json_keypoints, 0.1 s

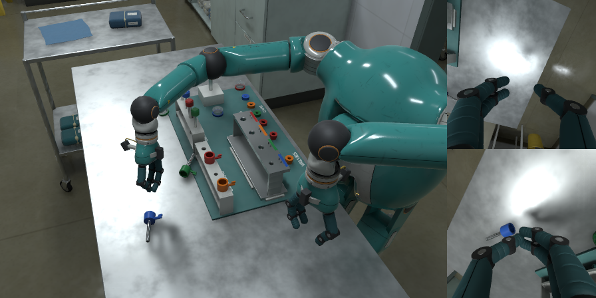R 635 -254 81, 16 19 -97, -82 -52 -24, 0, tips 0 -4 141, 12 4 144, -12 3 144. L 482 198 252, 1 0 -100, 0 100 0, 40, tips 0 29 146, 12 -28 147, -12 -28 147. Base. Camera 942 547 945, -43 -62 -65, -82 57 0
{"right": {"points": [616.2, -276.4, 197.6, 643.6, -248.6, 83.7, 627.2, -259.0, 78.9], "thumb": [0.0, -4.1, 141.3], "index": [11.5, 4.4, 143.6], "middle": [-11.5, 3.4, 144.0]}, "left": {"points": [480.8, 198.2, 371.9, 481.8, 228.0, 251.9, 481.8, 168.2, 252.0], "thumb": [0.0, 29.1, 145.7], "index": [11.5, -27.8, 146.6], "middle": [-11.5, -27.8, 146.6]}, "base": [0.0, 0.0, 0.000]}

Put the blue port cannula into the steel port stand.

{"right": {"points": [595.7, -261.8, 210.1, 619.9, -226.7, 97.4, 602.6, -235.7, 92.7], "thumb": [0.0, -7.6, 145.3], "index": [11.5, 5.8, 146.5], "middle": [-11.5, 4.6, 146.9]}, "left": {"points": [477.0, 195.4, 373.0, 481.7, 224.4, 252.8, 478.4, 164.3, 253.3], "thumb": [0.0, 29.0, 145.8], "index": [11.5, -27.9, 147.0], "middle": [-11.5, -27.9, 147.0]}}
